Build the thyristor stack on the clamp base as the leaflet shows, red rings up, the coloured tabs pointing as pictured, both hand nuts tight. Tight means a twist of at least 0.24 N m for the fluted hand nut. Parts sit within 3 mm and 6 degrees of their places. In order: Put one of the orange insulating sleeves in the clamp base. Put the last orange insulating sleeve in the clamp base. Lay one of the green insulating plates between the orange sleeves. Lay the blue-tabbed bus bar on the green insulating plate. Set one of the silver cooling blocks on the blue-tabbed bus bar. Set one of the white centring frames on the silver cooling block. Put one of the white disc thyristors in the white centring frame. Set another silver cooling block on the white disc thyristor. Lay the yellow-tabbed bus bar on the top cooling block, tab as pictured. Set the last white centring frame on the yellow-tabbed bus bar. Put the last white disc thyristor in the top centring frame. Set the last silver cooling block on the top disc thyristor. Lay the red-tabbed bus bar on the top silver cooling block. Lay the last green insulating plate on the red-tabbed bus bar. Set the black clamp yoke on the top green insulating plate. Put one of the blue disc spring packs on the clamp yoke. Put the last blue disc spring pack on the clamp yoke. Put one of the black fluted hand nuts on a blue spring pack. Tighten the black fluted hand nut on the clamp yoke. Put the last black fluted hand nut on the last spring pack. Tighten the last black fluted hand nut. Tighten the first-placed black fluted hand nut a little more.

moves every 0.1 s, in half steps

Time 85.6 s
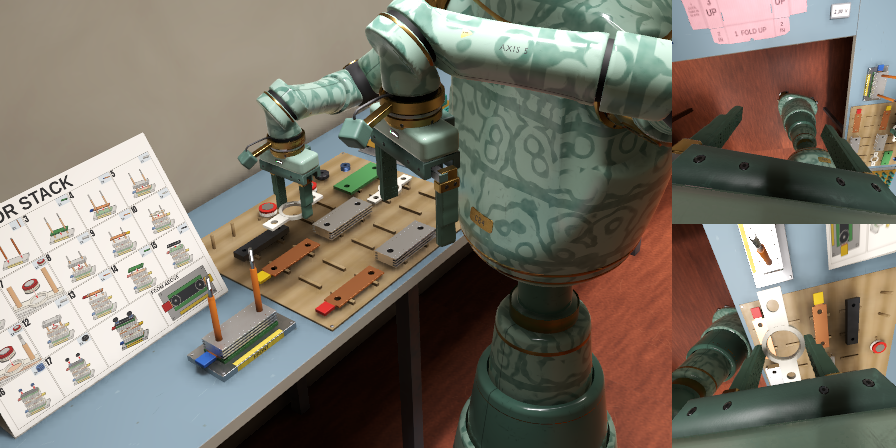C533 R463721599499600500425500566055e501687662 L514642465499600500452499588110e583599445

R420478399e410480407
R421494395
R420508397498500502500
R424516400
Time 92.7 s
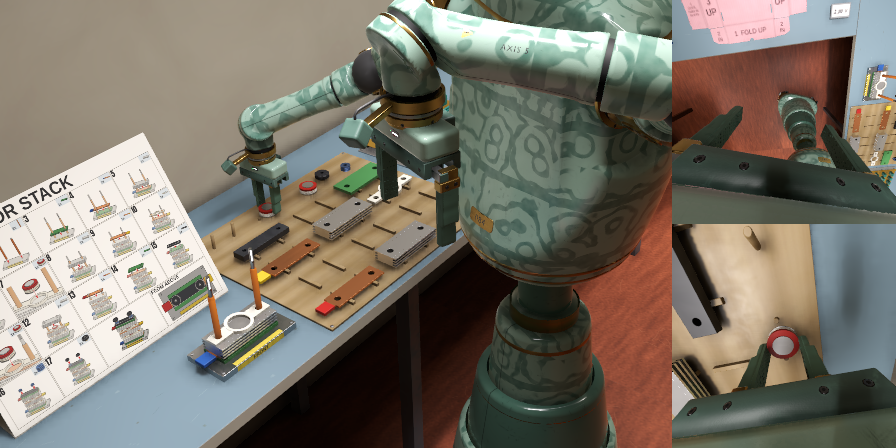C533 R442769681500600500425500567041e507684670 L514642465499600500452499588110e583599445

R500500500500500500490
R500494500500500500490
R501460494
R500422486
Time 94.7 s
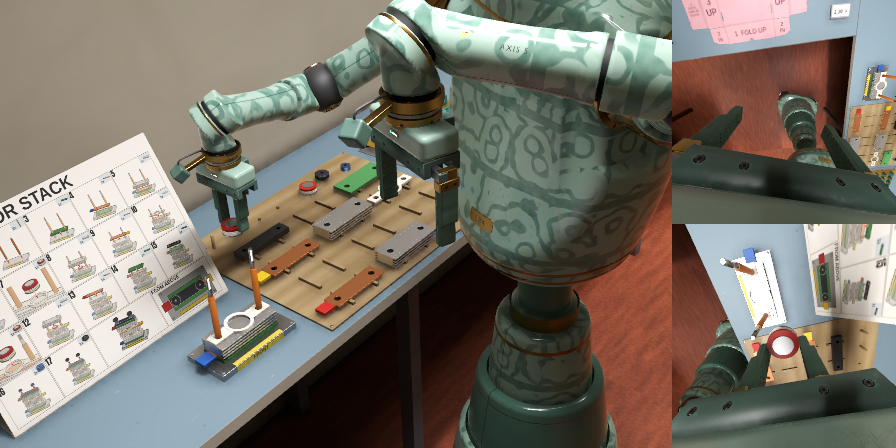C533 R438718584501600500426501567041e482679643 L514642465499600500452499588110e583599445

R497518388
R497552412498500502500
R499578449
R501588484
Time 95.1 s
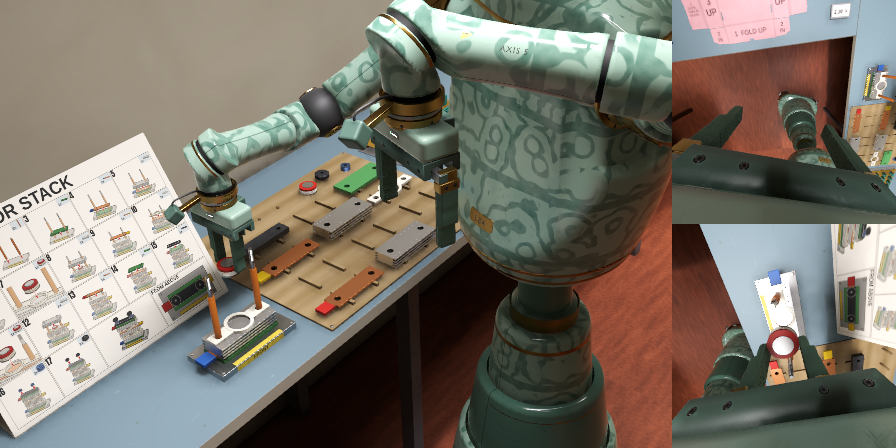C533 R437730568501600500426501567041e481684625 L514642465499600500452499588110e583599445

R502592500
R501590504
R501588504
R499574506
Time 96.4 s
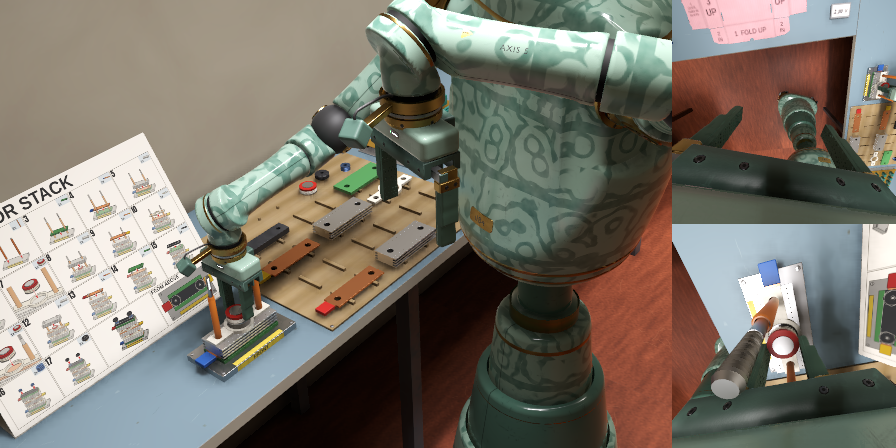C533 R437755568500600499425501567041e487691621 L514642465499600500452499588110e583599445

R500520500
R500516500
R502512500
R500512500
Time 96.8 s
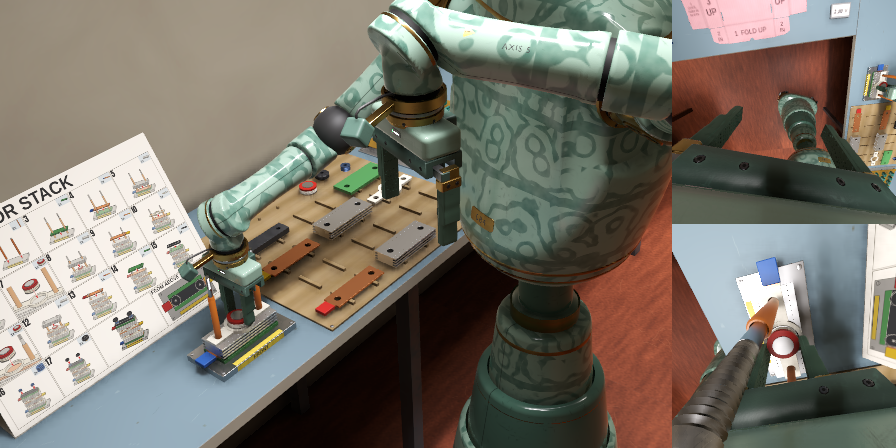C533 R438758568500600499425501566041e487691620 L514642465499600500452499588110e583599445

R500510500500500500500
hold
hold
R500506502500502500516
hold
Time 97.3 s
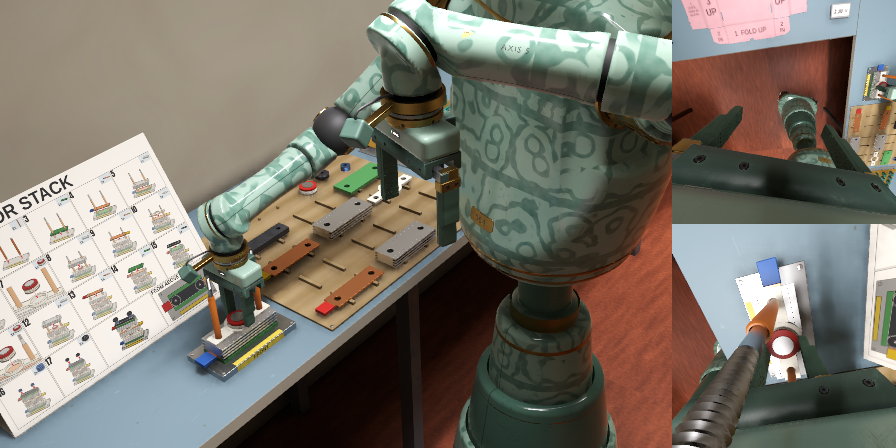C533 R437758568500600499425501567049e488691619 L514642465499600500452499588110e583599445

hold
hold
R502492500
R502460500
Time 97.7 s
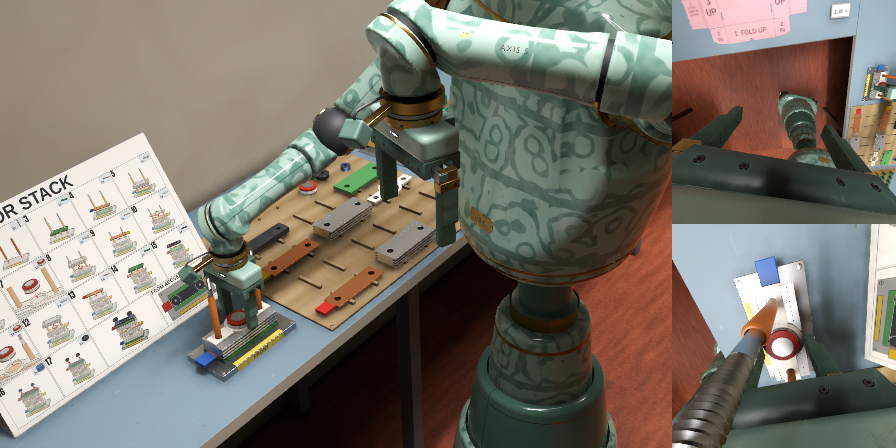C533 R437759568500600499426501567057e488691619 L514642465499600500452499588110e583599445

R507424505500500500510
R525406521
R546410538500500500506
R569440561
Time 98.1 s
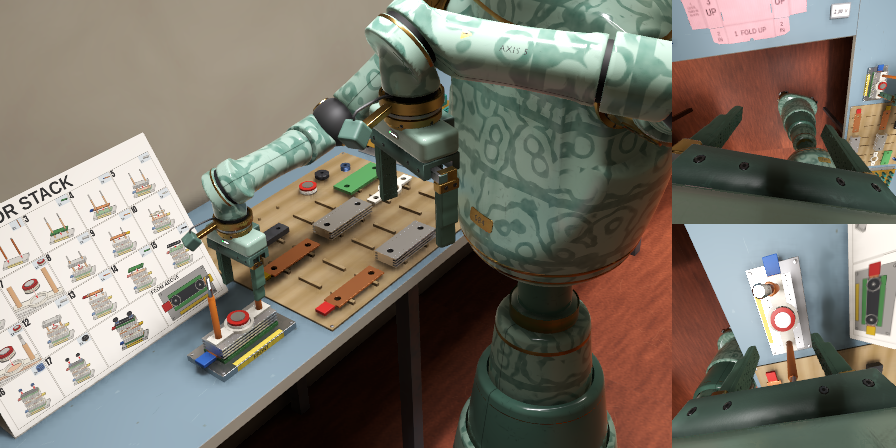C533 R442741572499600499426500567073e487690630 L514642465499600501452499588110e583599445

R588476576
R598508582e551506606
R600524582501500496500e560504600
R598530582e563494596
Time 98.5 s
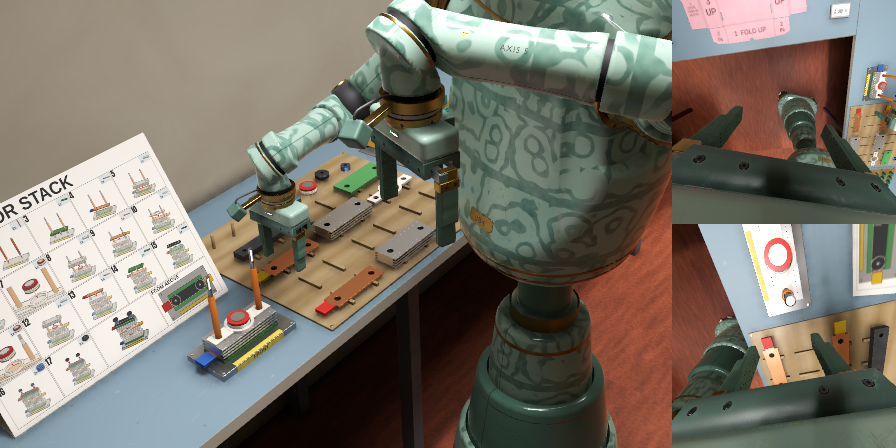C533 R461741588499600499426500567073e497691652 L514642465499600501452499588110e583599445

R596532581e563482594
R596534581e564474590
R596532579e562464586
R596532579e561454582
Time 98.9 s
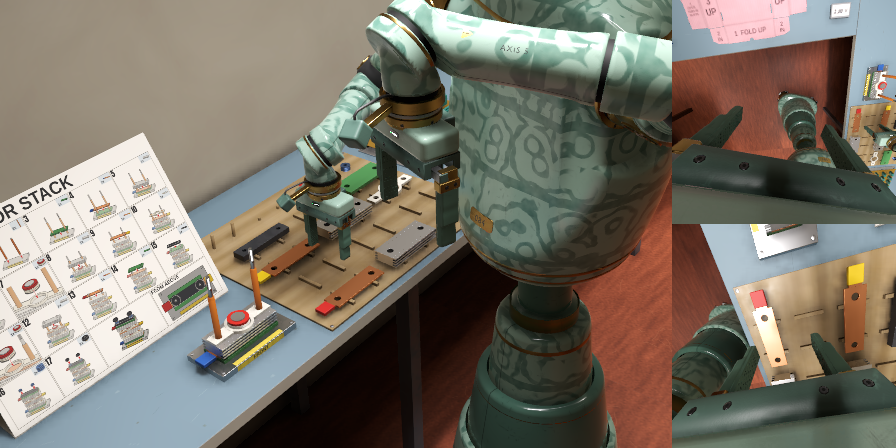C533 R481748605499600499426500567073e511686671 L514642465499600501452499588110e583599445

R596532579e558446575
R594532579e552440566
R594532579e545434558
R594532581e540432550
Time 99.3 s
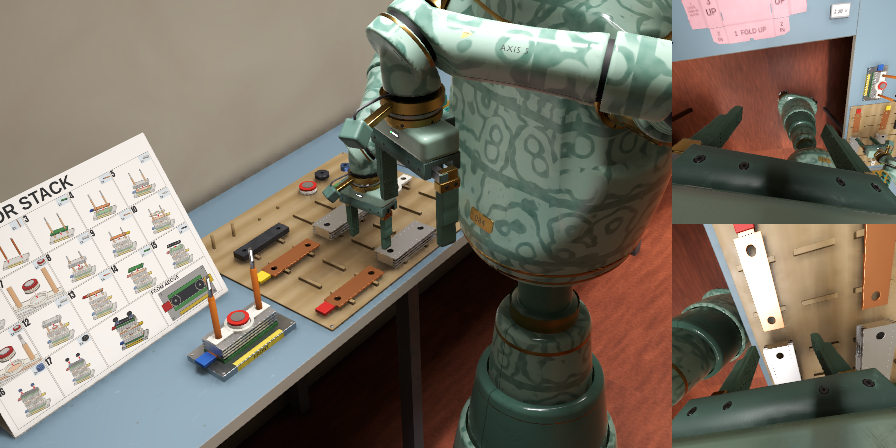C533 R501755621499600499426500567073e523673686 L514642465499600501452499588110e583599445

R590530576500498498500e536440539
R577524562e528454527
R554516542
R527508523
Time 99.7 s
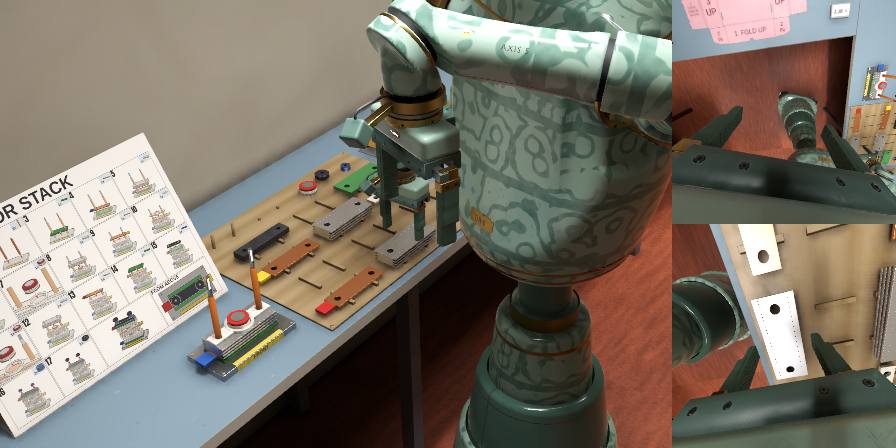C533 R517760634500600499425500566073e529663692 L514642465499600500452499588110e583599445

hold
hold
hold
R500520500
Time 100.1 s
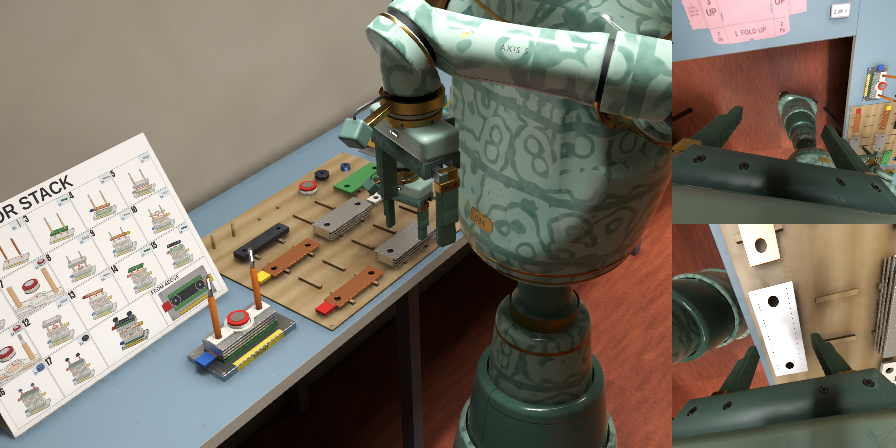C533 R518761635500600499425500566073e529662692 L514642465499600500452499588110e583599445

R500536498502502498496
R498536498
R500526498500500500500
hold
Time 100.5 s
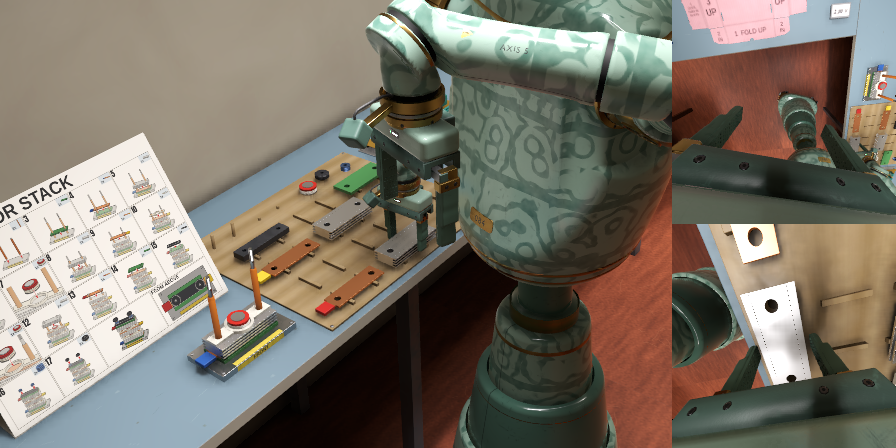C533 R518768635500600500426500567069e533668690 L514642465499600500452499588110e583599445

R500504500500500500460
R500500500500500500460
R500500500500500500490
R500500500500500500490
R496494497500500500490
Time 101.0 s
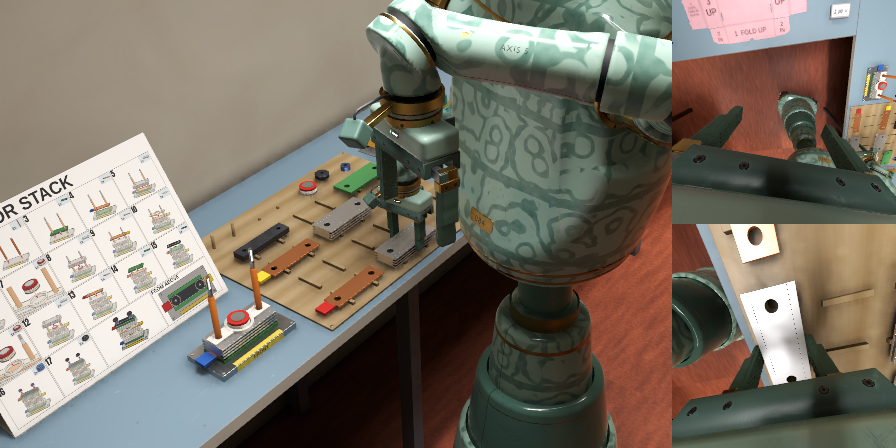C533 R518768635500600500426500567056e533669690 L514642465499600500452499588110e583599445

R479468482
R457438464
R436422446
R422418434
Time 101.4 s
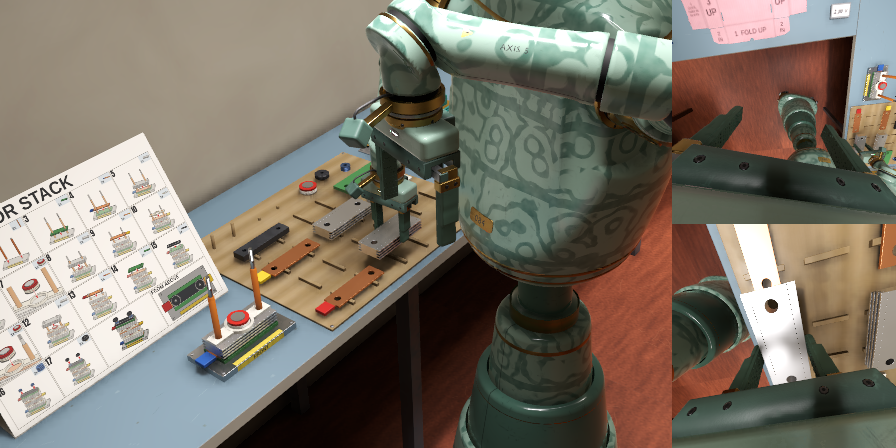C533 R508755626501600500426500567056e526667689 L514642465499600500452499588110e583599445

R413420428
R411422426500500502500
R415424427
R415424427
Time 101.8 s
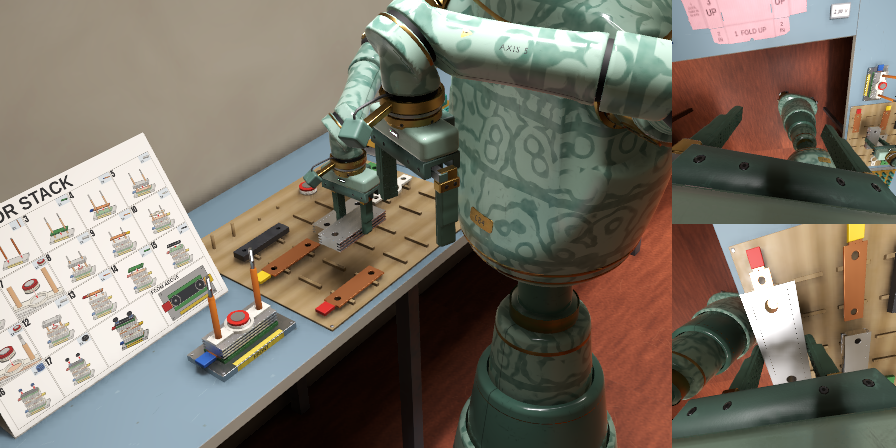C533 R490739611500600500426500567056e513674681 L514642465499600500452499588110e583599445

R415424429
R413422428
R411424426
R410430424e424504414
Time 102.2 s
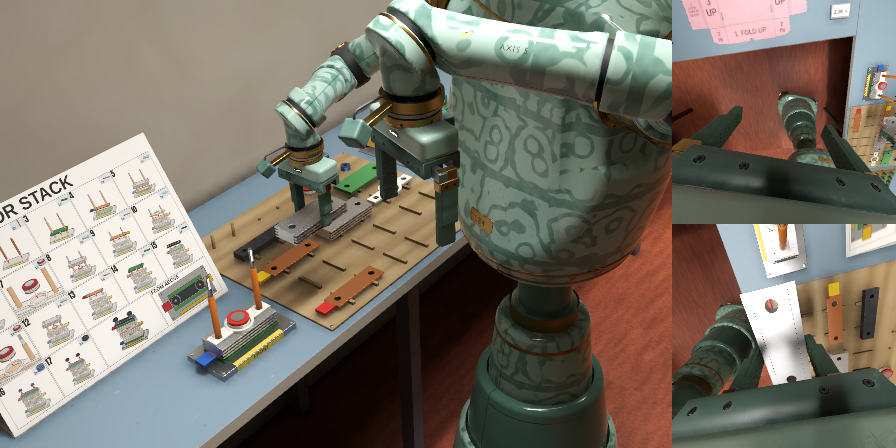C533 R471724596501600500426500567056e496678666 L514642465499600500452499588110e583599445

R406446421e433506405
R401466416e441508396
R397490413e454514389
R399508416499500504500
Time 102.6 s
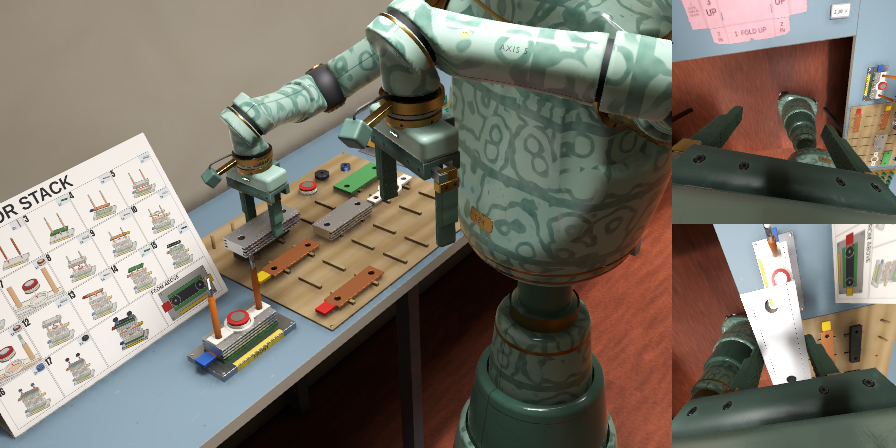C533 R450719579502600500425501567056e483680644 L514642465499600500452499588110e583599445

R412516424
R431514439
R459506465
R486500489
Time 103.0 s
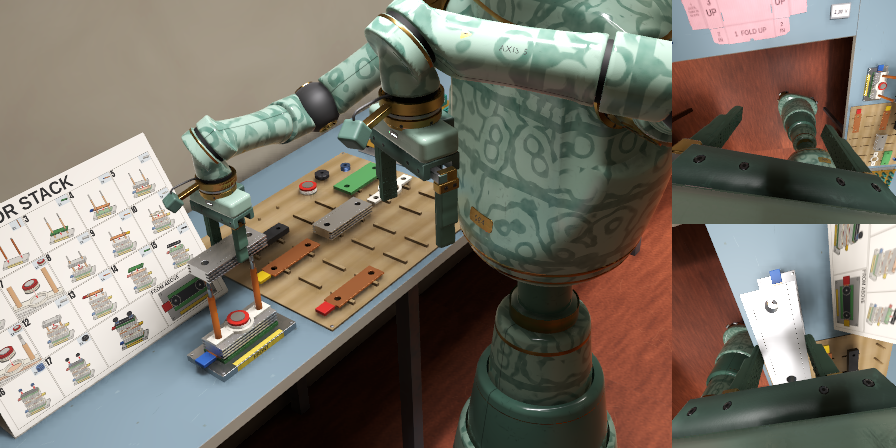C533 R438722568501600500425500567056e479681626 L513642465499600500452499588110e583599445

hold
hold
hold
hold
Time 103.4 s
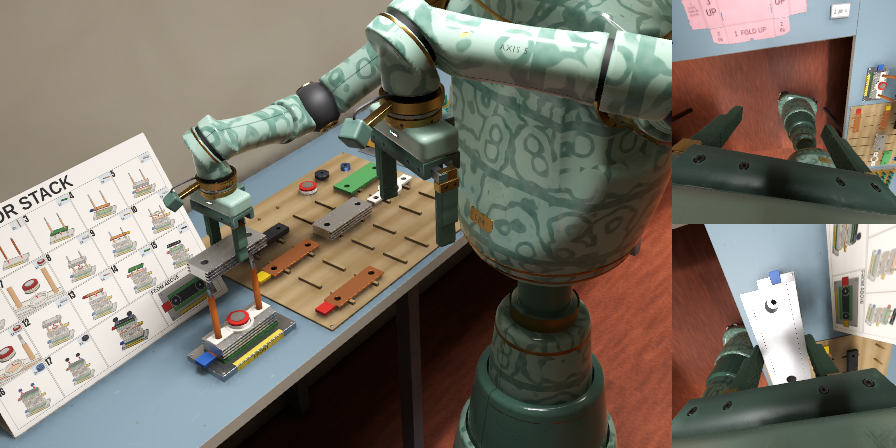C533 R438722568500600500426500567056e479681626 L514642465499600500452499588110e583599445

R500522500
R500546500498498502500
R502558500e524532492
R500558500
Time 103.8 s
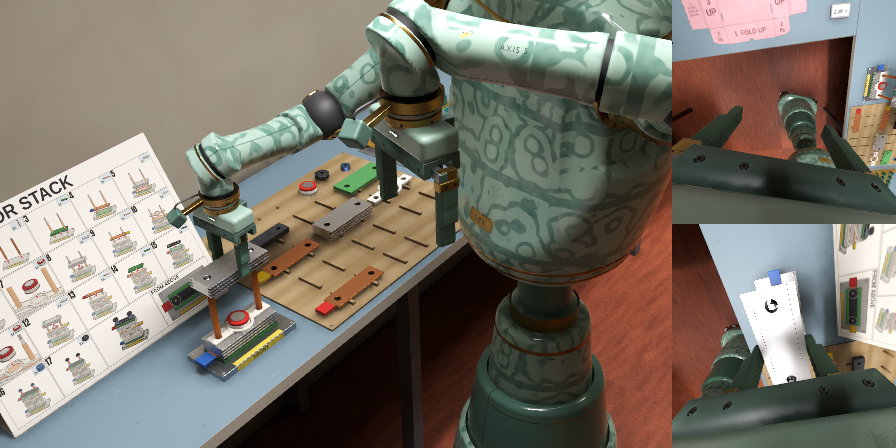C533 R437731568500600499425501566056e482685625 L514642465499600500452499588110e583599445

R502560500
R502564500
R502574500
R502580502
